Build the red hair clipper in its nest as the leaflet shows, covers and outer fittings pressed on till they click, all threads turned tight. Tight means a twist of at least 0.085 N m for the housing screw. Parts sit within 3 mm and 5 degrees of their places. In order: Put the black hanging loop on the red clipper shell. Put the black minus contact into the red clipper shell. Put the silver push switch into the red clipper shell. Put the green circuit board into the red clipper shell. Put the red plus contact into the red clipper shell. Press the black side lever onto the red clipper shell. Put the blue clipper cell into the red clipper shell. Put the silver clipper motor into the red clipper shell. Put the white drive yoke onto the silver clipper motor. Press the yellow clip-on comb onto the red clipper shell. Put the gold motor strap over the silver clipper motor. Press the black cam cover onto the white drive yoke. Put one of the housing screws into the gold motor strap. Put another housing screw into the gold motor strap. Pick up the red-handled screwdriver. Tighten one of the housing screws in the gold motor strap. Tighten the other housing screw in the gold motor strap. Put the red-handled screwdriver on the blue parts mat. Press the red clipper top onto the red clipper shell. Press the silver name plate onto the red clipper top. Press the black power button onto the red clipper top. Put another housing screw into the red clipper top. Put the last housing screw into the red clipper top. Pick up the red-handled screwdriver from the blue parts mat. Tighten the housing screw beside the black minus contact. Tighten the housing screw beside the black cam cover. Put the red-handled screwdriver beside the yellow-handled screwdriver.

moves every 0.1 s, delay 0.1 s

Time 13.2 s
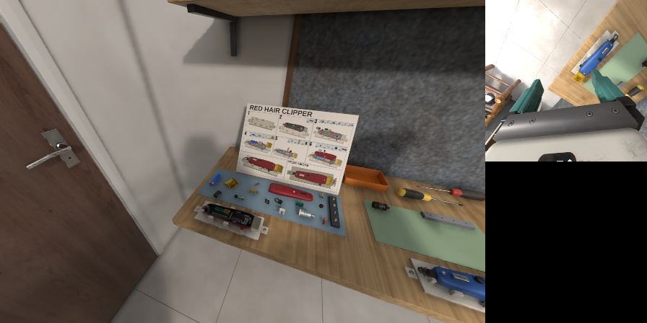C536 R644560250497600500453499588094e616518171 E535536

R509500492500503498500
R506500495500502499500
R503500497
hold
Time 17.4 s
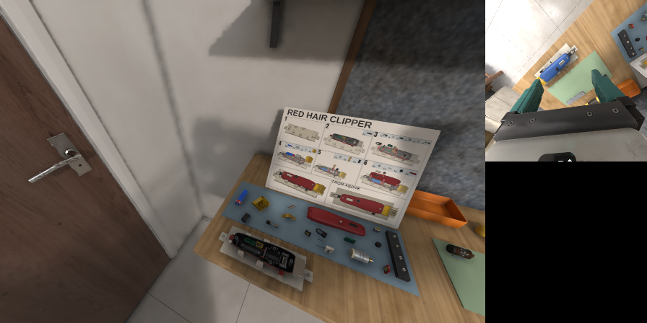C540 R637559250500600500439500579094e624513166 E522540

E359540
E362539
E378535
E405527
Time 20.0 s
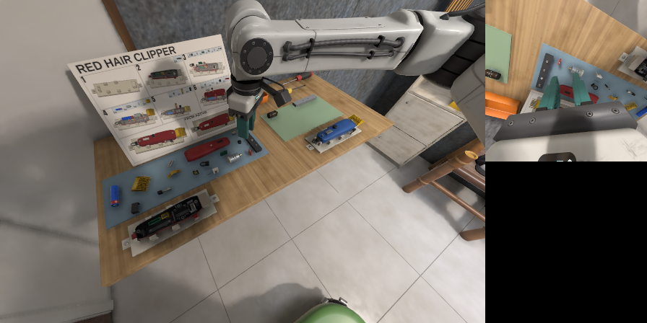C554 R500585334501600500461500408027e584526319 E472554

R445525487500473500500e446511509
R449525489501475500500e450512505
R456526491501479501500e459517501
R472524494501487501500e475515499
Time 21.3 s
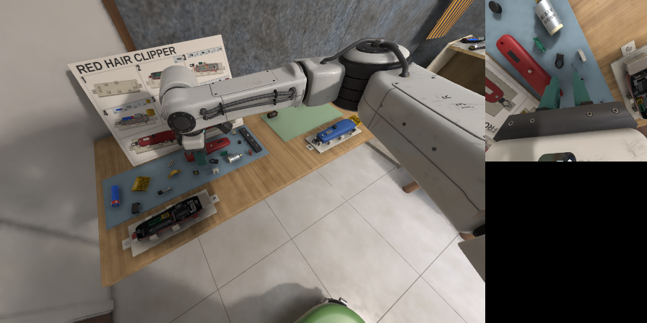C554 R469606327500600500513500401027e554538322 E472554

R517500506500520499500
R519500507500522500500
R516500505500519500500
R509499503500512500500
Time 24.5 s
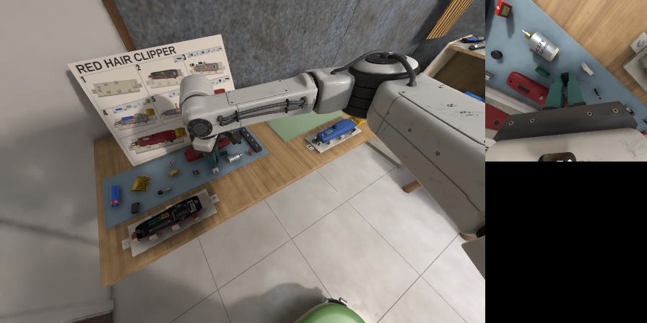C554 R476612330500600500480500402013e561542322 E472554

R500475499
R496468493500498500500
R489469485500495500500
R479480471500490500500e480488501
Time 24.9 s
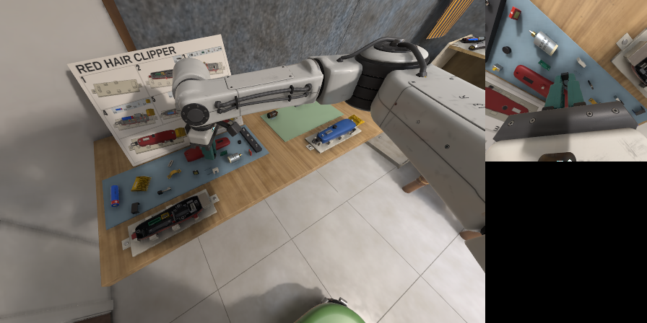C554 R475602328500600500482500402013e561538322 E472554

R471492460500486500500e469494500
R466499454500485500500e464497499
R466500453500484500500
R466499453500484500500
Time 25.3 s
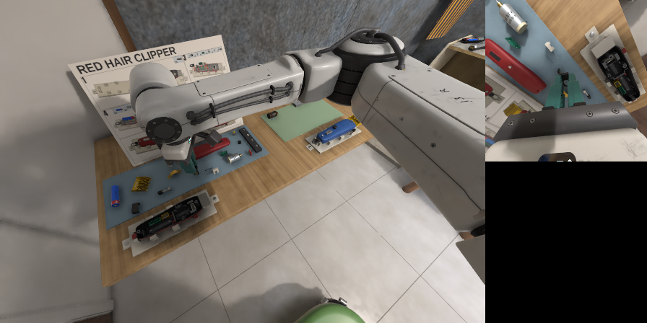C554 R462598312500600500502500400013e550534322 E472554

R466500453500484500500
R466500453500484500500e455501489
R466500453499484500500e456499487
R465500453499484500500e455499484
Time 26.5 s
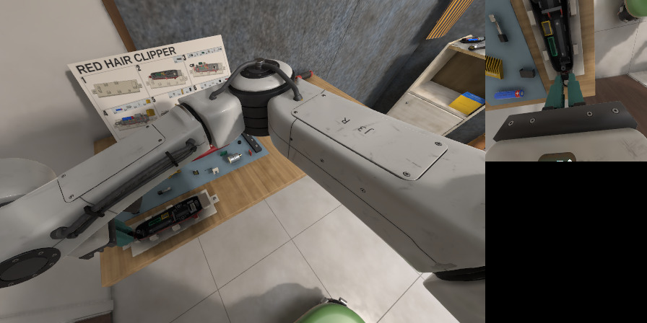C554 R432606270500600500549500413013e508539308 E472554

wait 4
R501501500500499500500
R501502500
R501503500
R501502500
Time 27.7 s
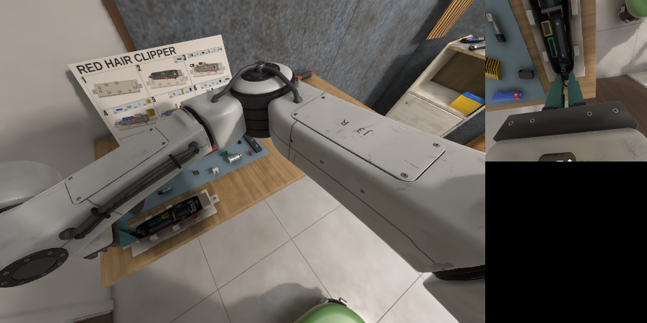C554 R432607270500600500550500413013e509540309 E472554

R500504500
R500506500
R501510500
R501513500
R501514500
hold
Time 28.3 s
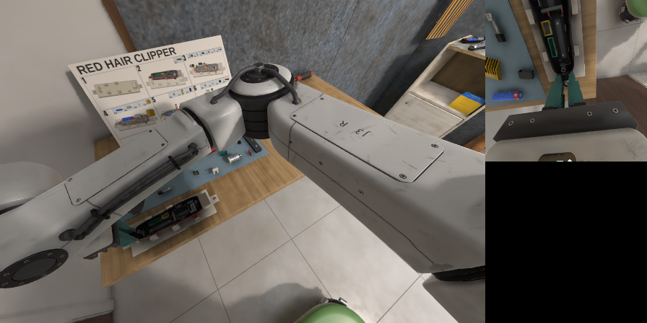C554 R432608270500600500550500413013e508541308 E472554

R501509500
R501504500
R501501500
R501499500
R501498500
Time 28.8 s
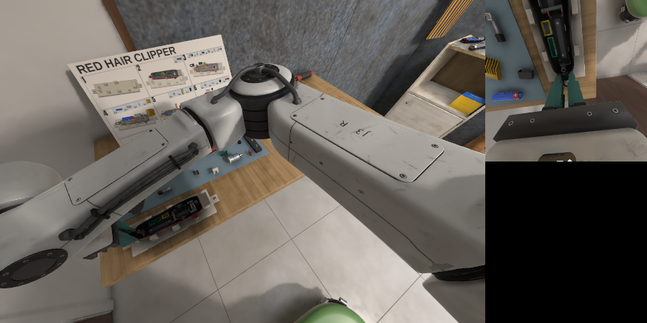C554 R432607270500600500550500413013e508541308 E472554

hold
hold
R501499500500500500510
R501499500500500500507
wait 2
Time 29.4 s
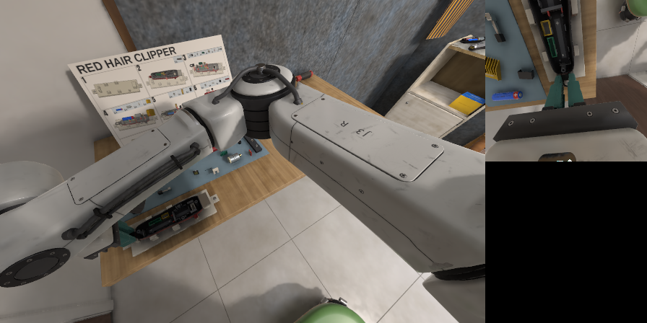C554 R432607270499600500550500413013e509541309 E472554

hold
R500500500
hold
hold
hold
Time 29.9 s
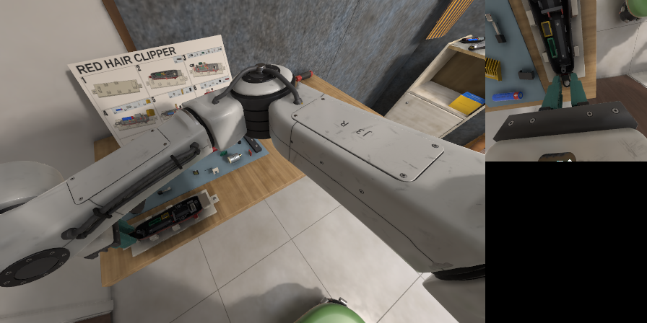C554 R432607270500600500550500413020e509541309 E472554

hold
R501487501e499490501
R503477504500497500500e503483504
R511479518500487500500
R521489534500476500509
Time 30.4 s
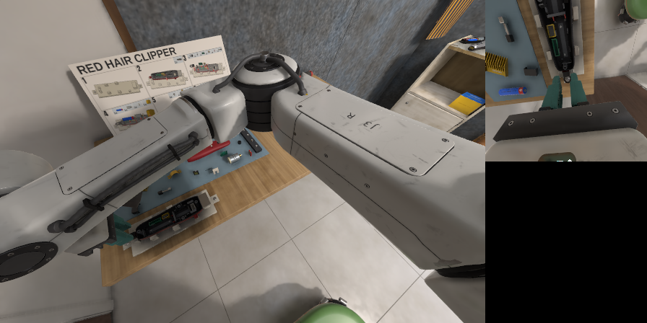C554 R433602271500600500553500416020e509538309 E472554

R527495545500469500500
R530498548500465500500e541494518
R531499549500464500500e542493516
R531499550500464499500e540492513
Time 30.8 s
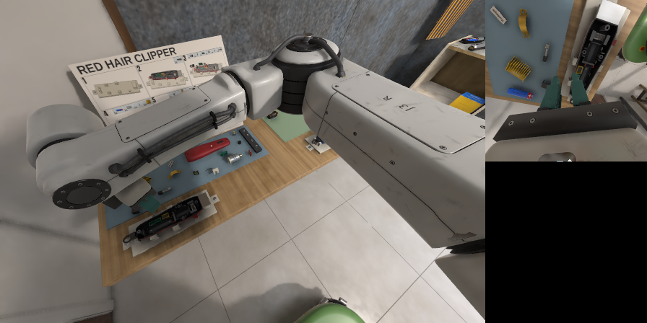C554 R445600291499600500586500448028e524535317 E472554

R530500550500465499500e537494510
R529500549500465500500e537495508
R528503544500467500500e534497506
R524507538501472500500
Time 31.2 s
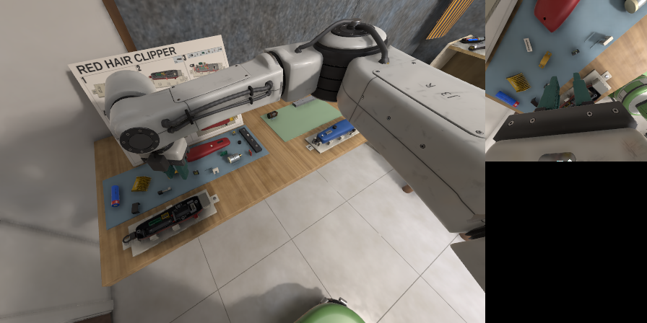C554 R458600312500600500600500497029e541532321 E472554

R515513525501482500500
R507517511500491500500
R502513503
hold
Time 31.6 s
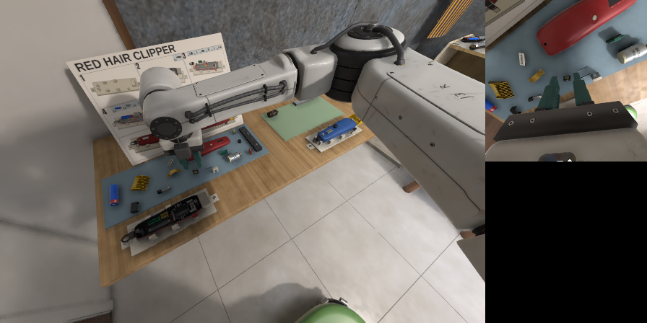C554 R463605321500600500598500520029e549534322 E472554

hold
R500500499
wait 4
R500503500
R500506499
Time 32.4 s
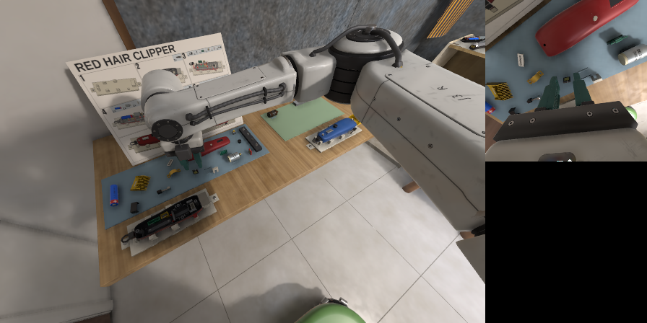C554 R463605321500600500598500520029e548534322 E472554

R500507499
R500506499
R500505500
hold
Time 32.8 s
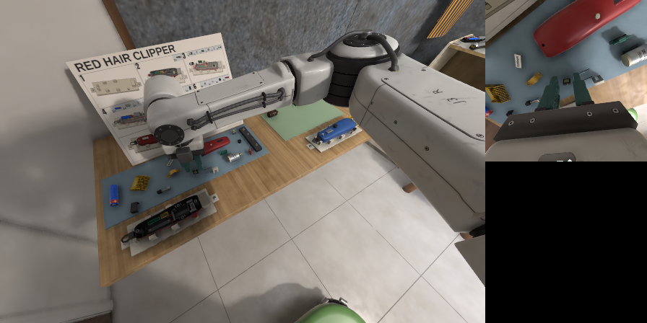C554 R463607320500600500598500520029e548535322 E472554

hold
R500500500500500500480
hold
hold
hold
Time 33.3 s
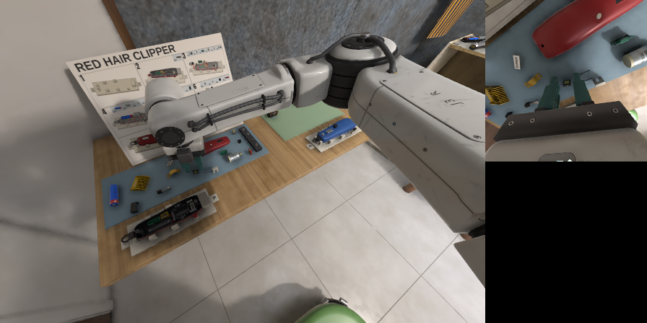C554 R463608320500600500598500520026e548536322 E472554

hold
hold
hold
R500499500500500500494
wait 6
R500487499
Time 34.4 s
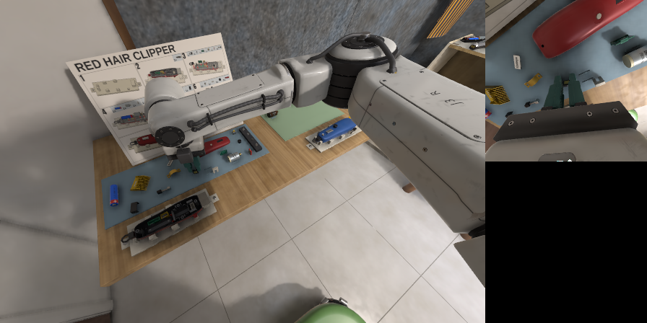C554 R463608320500600500598500520015e548536322 E472554

R500475498500501500500
R497468492501507500500
R492470482500514500500e493481500
R484480466500526500500e482486499
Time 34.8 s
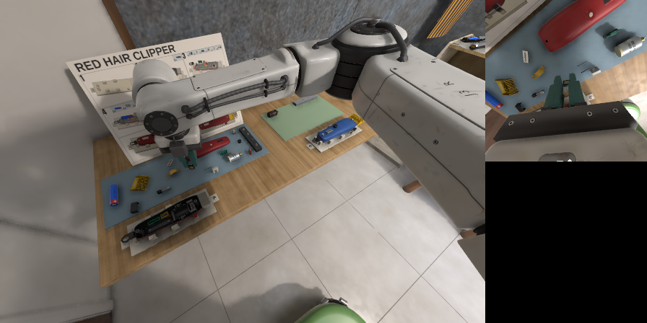C554 R462598318500600501599500513015e548532322 E472554

R478492454500536500500
R475499447500541500500
R475500446499543500500
R475500446499543500500e462504490
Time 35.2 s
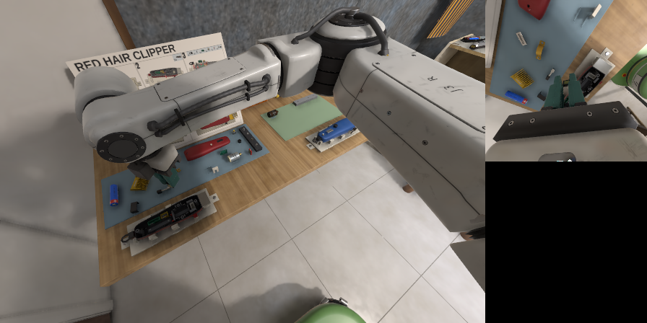C554 R453594298500600501592500462015e538529321 E472554

R476501447500541500500e462502488
R479505454500536500500e465505487
R483510465500529500500e473507489
R491517480500517500500
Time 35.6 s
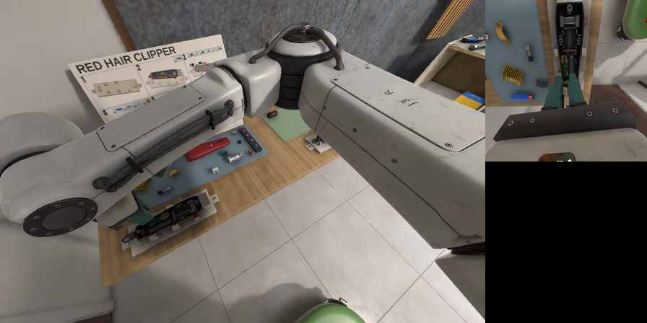C554 R443597278500600500558500418015e522532316 E472554

R497519493
R500513499
hold
R500500500500500501500
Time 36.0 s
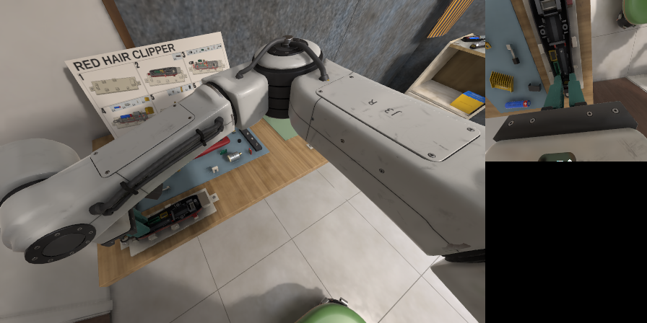C554 R442602274500600500550500413015e517535314 E472554

hold
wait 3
R501501500
R501502500
R501503500
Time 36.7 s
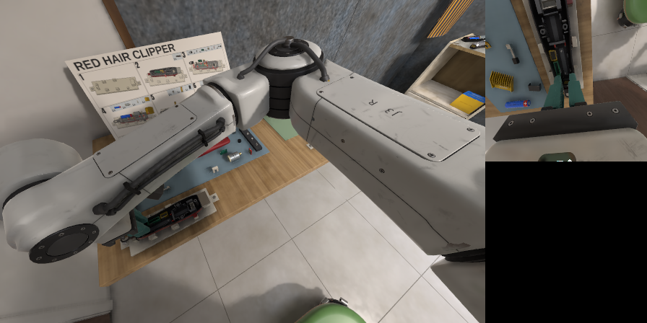C554 R442602274500600500550501413015e518535314 E472554

hold
R500502500
R500502500
hold
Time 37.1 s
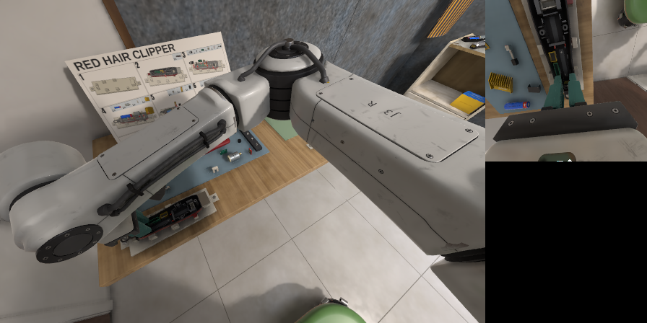C554 R442603274500600500550501413015e518536314 E472554

hold
hold
R500501500
R500502500
R500503499
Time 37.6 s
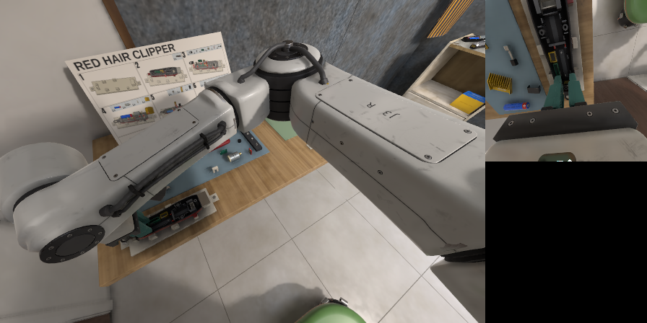C554 R442604275500600500550501413015e518536314 E472554

R500502499
R500502500
R500502500
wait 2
R500501501
R500499501
hold
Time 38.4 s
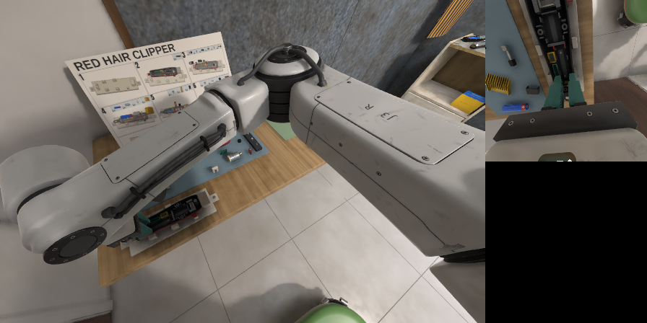C554 R442605274500600500550500413015e518537314 E472554

R500500500
R500501500
R500502500
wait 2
R500501500
R500499499
hold
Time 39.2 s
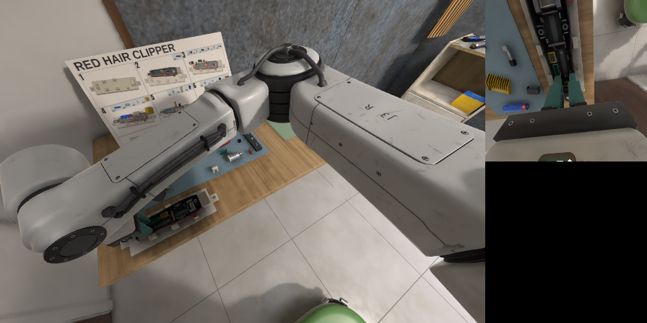C554 R442605274500600500550500413015e518537314 E472554

R500500500
R500502500
R500502500
R500501500
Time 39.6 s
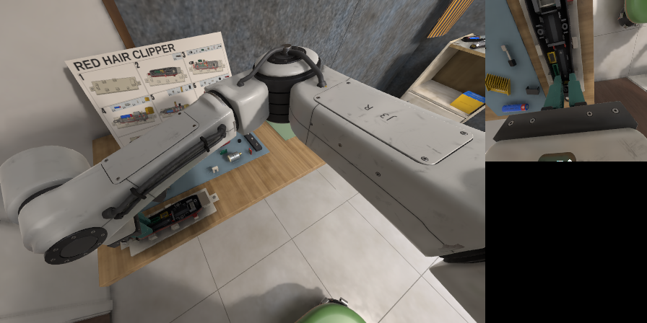C554 R442605274500600500550501413015e518537314 E472554

hold
hold
R500500500499500500510
R500500500499500500507
hold
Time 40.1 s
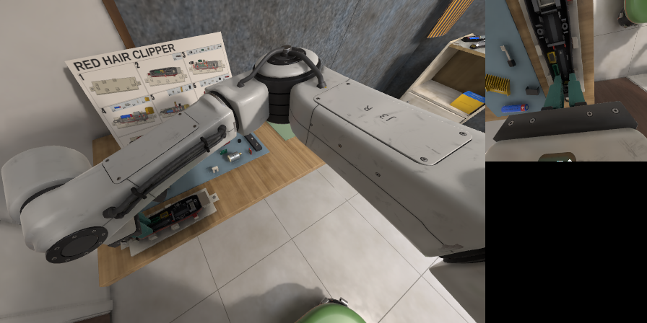C554 R442605274500600500550500413015e518537314 E472554

R500499500
hold
hold
hold
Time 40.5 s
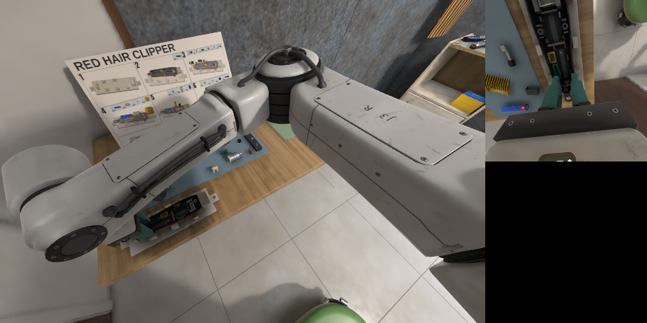C554 R442605274500600500550500413022e518537314 E472554

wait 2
R501488501500501500500
R503477505500503500500e504484503
R513479520500511500500e519485509
R523489537500521500503e532491513
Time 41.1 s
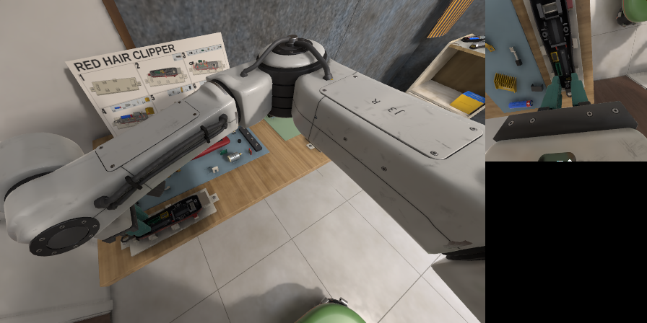C554 R443600276499600500546500411022e519535315 E472554

R529497548500526499500
R530499550500528499500
R531500551500528500500
R531500552500528500503e543498508
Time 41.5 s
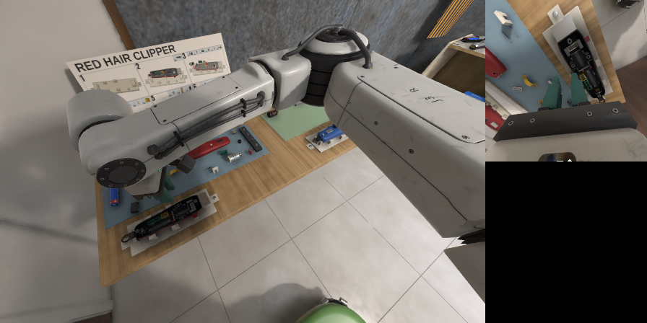C554 R455598296500600500509500400024e535533320 E472554

R531499551500528500500
R531499551501529499500
R531500551500528499500
R531500551500528500500e532500500
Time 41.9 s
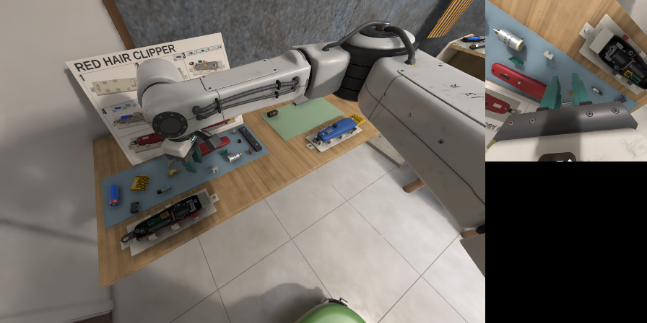C554 R468598318500600500467500405025e552533323 E472554

R531500551500528500500e529499499
R531500551501528500500e524497499
R530500551501528500500
R530499550500528500500
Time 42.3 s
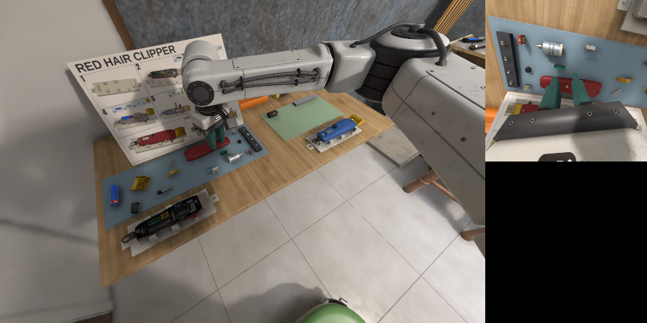C554 R482599340500600500432500427025e564533322 E472554

R528502547500526500500
R525507540500522499500e506504499
R516514525501514499500e503505499
R507518511501506500500e501509499
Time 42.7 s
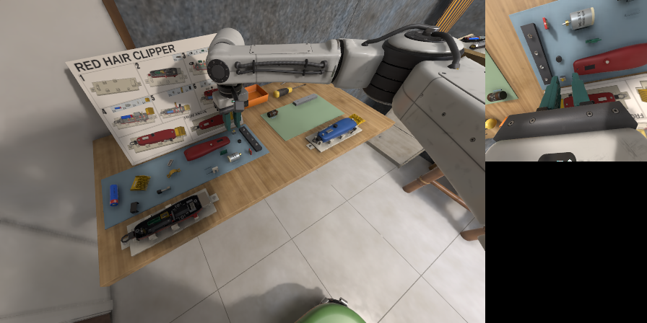C554 R493600359500600499410500455025e570534322 E472554

R502513503e499507500
R500505501
R499500499500500500500
hold
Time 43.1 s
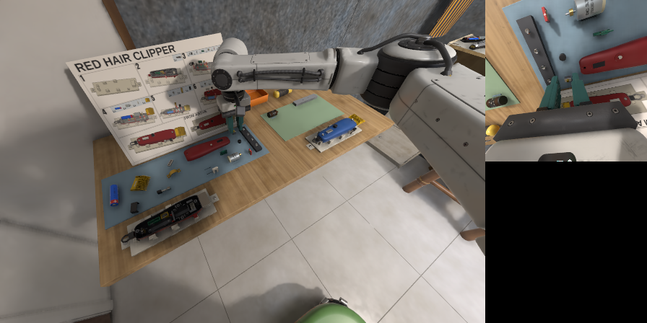C554 R494605361500600500409500458025e570537322 E472554

R500499500
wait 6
R500499499
hold
hold
R500500500
hold
R499503499
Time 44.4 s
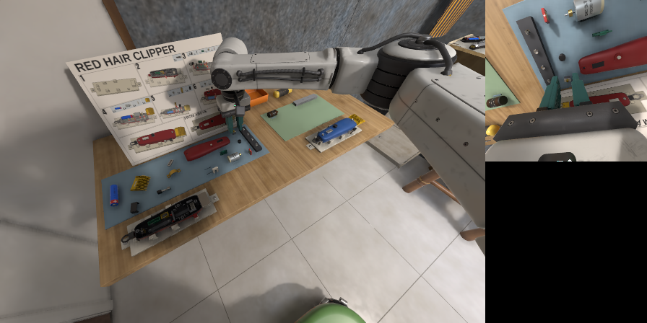C554 R494605360500600500409500458025e570537322 E472554

R499507499501499500500
R499509499
R500509499
R500507500
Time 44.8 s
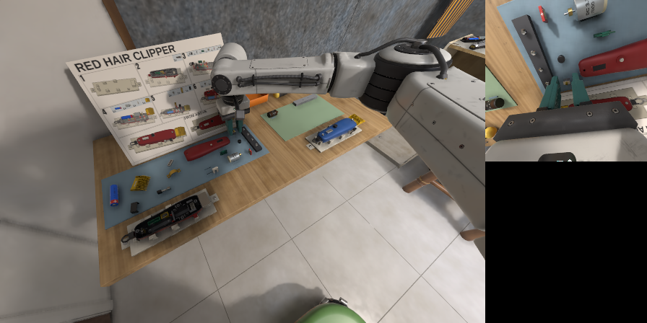C554 R493608360500600500410500457025e570538321 E472554

R500505500
R500503500
R500502500
hold
